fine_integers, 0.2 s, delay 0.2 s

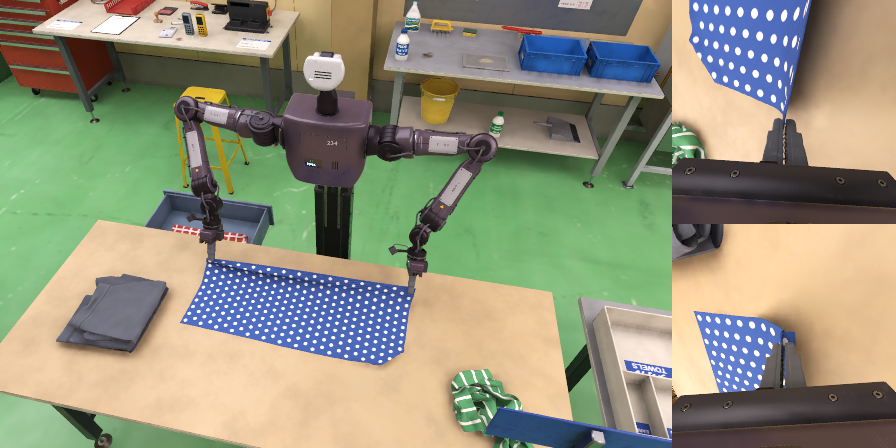R 345 -400 868, 46 0 -89, -89 1 -46, 2. L 357 366 870, 51 -1 -86, -86 -8 -51, 2. Base. Camera 1369 258 2217, -69 -12 -72, -18 98 1
34456,-39950,86849,-19420,19682,-4777,225,35745,36643,86961,-20057,18526,-5602,192,0,0,0

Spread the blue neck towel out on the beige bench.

38085,-40071,93647,-18882,19185,-5528,445,39287,36641,93747,-19910,18232,-5904,18,-2,1,1
